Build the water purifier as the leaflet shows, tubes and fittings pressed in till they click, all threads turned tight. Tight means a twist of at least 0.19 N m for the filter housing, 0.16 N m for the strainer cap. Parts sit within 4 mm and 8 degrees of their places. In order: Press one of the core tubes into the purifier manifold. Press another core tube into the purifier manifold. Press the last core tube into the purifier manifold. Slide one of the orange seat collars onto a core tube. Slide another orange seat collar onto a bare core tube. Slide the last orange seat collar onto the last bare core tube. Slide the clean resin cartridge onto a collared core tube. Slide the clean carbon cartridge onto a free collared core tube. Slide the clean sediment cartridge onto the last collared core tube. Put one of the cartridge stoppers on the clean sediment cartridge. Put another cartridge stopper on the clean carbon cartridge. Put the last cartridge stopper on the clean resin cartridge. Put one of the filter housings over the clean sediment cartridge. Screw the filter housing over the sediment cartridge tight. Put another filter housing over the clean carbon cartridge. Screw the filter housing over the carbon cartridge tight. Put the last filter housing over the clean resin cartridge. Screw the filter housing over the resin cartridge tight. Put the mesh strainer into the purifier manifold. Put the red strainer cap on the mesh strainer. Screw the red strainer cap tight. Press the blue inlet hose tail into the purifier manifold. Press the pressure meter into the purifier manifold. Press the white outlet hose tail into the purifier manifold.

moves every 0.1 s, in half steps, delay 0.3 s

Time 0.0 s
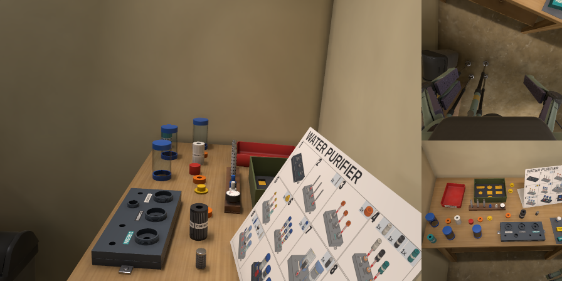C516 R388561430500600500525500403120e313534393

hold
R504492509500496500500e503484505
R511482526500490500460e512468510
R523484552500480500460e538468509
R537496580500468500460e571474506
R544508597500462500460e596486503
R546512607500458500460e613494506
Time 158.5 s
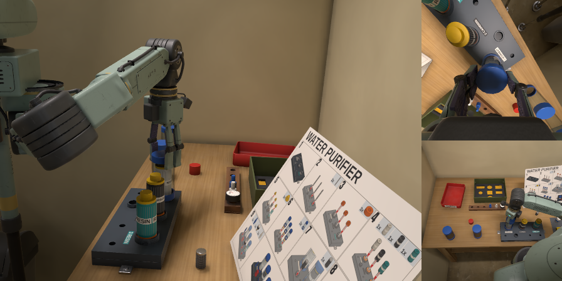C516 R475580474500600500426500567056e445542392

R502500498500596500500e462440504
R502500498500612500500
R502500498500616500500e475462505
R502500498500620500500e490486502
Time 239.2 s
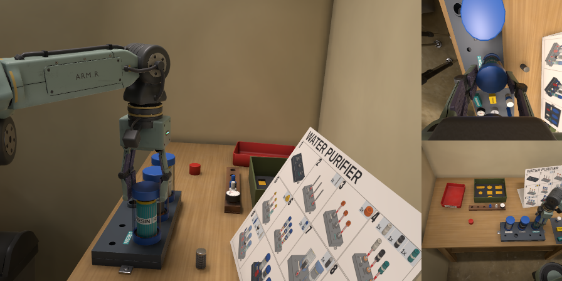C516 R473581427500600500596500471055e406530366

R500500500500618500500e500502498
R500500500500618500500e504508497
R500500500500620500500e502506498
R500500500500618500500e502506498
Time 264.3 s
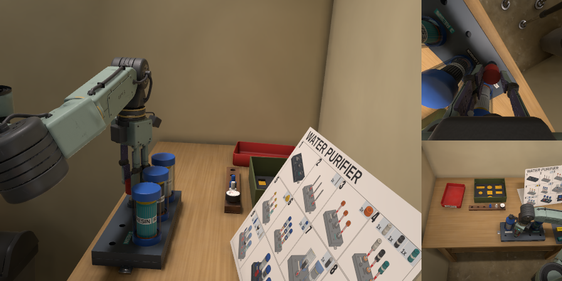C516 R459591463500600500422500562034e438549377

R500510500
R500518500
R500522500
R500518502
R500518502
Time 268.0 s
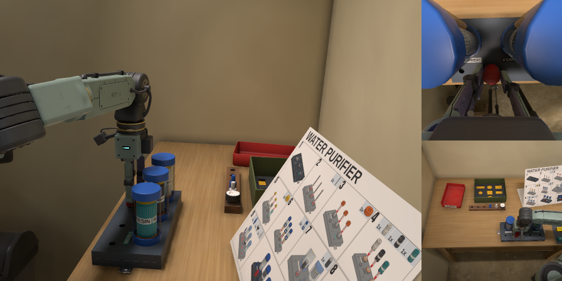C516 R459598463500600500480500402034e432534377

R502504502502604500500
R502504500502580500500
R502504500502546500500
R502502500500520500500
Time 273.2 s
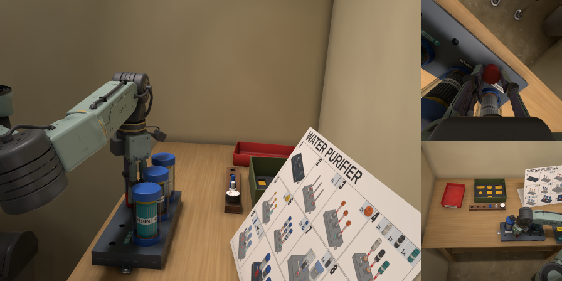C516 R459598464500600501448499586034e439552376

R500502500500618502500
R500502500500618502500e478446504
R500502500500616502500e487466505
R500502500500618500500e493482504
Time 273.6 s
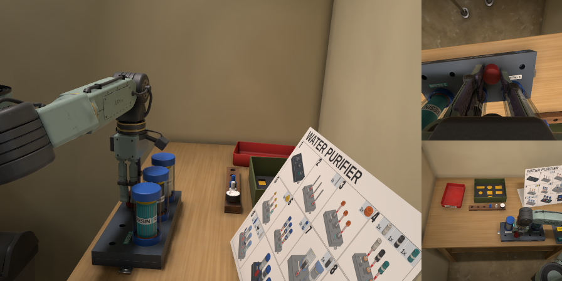C516 R459598463500600500529500596034e435543376

R500502500500618500500e500500500
R500502500500618502500e500500500
R500502502500620502500e502502500
R500502502500618502500e502500502
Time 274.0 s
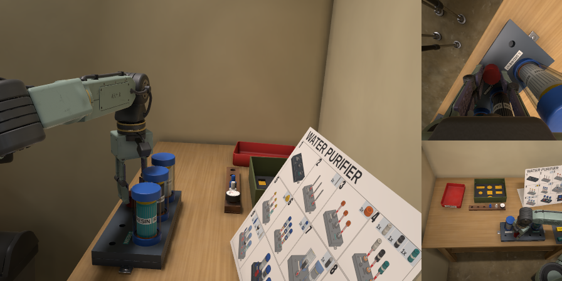C516 R459599463500600500590499544034e432535377

R500502502500616502500e506510499
R500502502500616502500
R500502502502618502500e502508500
R500502502502616502500
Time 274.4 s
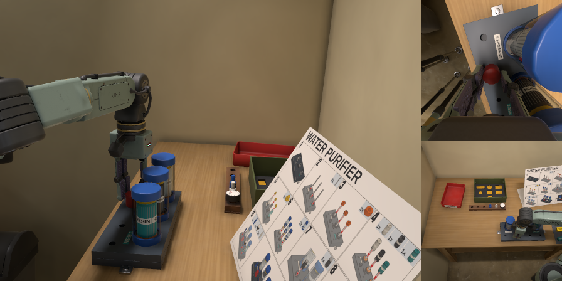C516 R459599463501600500588499453034e432535377

R500502502502618502500e501510496
R500502502502616500500e497500496
R502502502502616500500e504512497
R502502502502616500500
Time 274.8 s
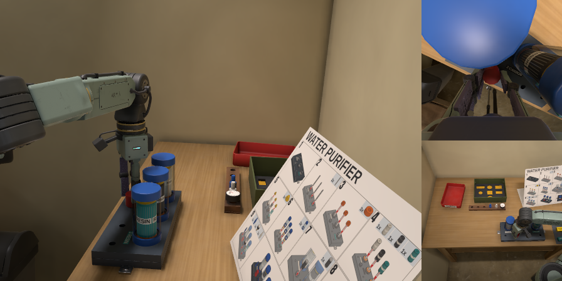C516 R459599463500600500535500406034e432534377

R502502502502620500500e502508498
R502502500502618500500e500506498
R502502500502614500500e503516495
R502502500502600500500
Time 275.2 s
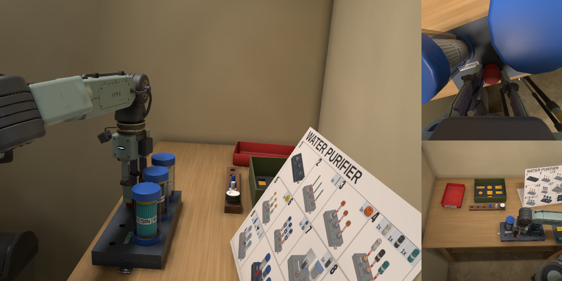C516 R459599463500600499445500416034e432534377

R502502500500576500500
R502502500500544500500
hold
hold
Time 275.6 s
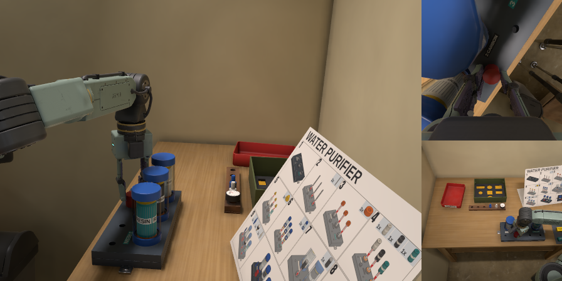C516 R459599463500600500404500471034e432533377

hold
R502502500500500498510
R502502500500500498509
hold
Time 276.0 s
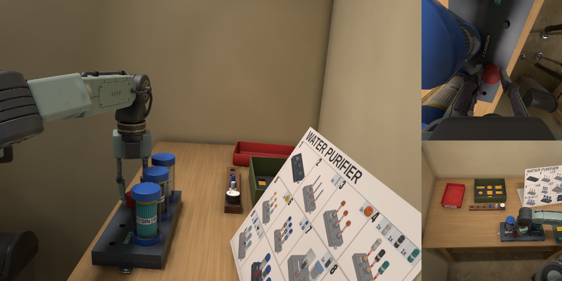C516 R459599464500600500402500478034e432532377

hold
R500498500500484500500
R500500500500460500500
R500500500500428500500
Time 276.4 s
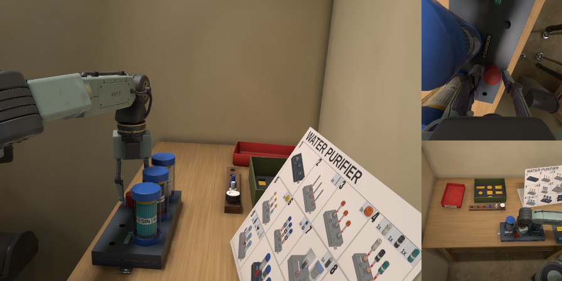C516 R459599463500600500402500478043e431532377

R500500500500404500500
R500500500500388500500e518550496
R500500500500384500500
R500500500500384500500
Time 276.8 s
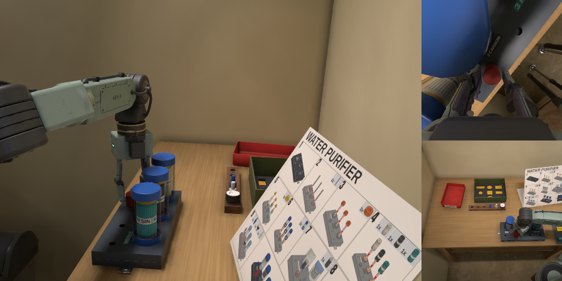C516 R459599463500600500416500445043e433536377

R500500500500384500500e516544501
R500502500500384498500
R500500500500384498500e509524502
R500500500498382498500e505504503
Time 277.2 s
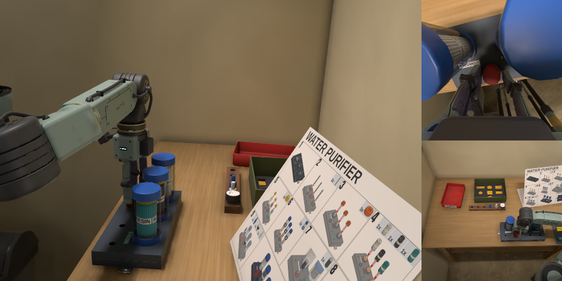C516 R459599463500600501493501400043e437550376

R500500500498382498500e505504503
R500500502500382500500e500494502
R500500502500384500500e502504500
R500500500500384500500e498494498
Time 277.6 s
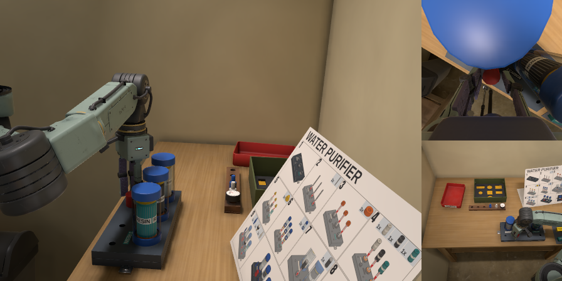C516 R459599463500600500561500421043e438553376

R498500500500384500500e500500500
R500500500500384498500e500500500
R500500500500382498500e500500500
R500500500500384500500e502506502
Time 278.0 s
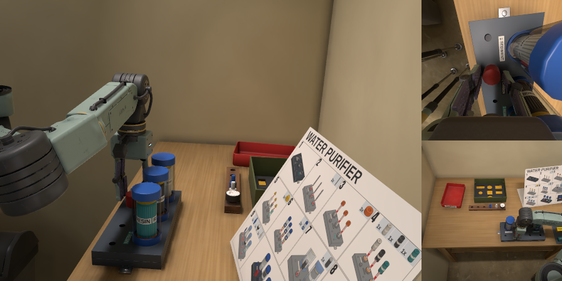C516 R459599463500600500600500492043e439553376

R500500500500382500500e498496498
R500500500500382500500e500502498
R500500498500382500500e498494500
R500500500500382500500e500500498
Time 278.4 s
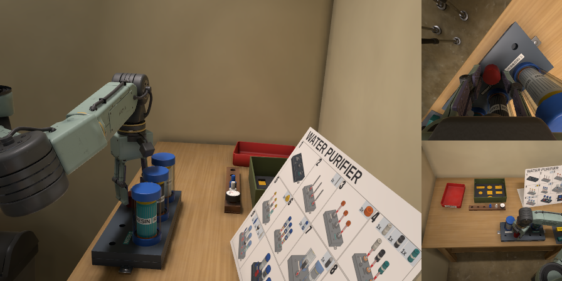C516 R459599464500600501565500576043e439553376

R500500500500382498500e500500500
R500500500500384498500e500500500
R500500500500382500500e504512501
R500500500500392500500
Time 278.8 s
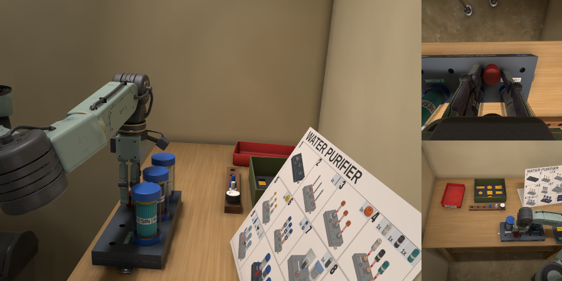C516 R459599463500600500498500600043e439553376

R500500500500410500500e511532506
R500500500500440500482
R500500500500472500500
hold
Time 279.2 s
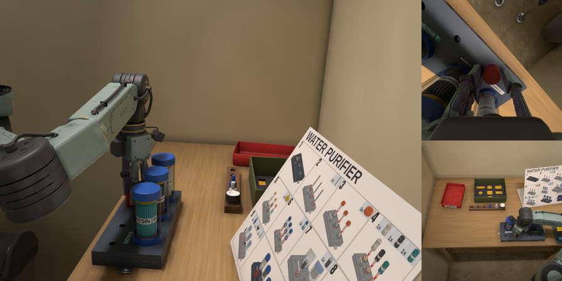C516 R459599463500600500428500569043e440556377

hold
hold
hold
hold
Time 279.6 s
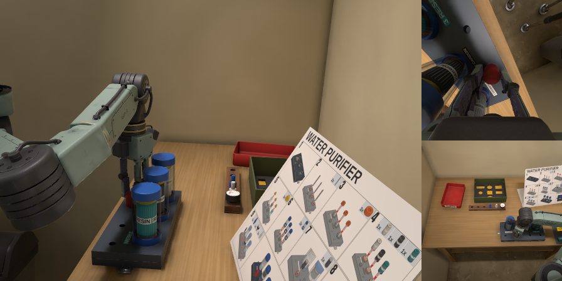C516 R459599464500600500416500554034e441559377

hold
R500500500500516500500
R500500500500542500500e493482495
R500500500500570500500
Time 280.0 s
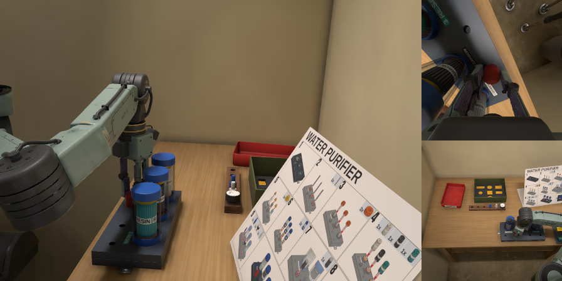C516 R459599464500600500416500554034e441559377

R500500500500594500500e487460497
R500500500500612500500
R500500500500618500500e485454497
R500500500500618502500e484450499
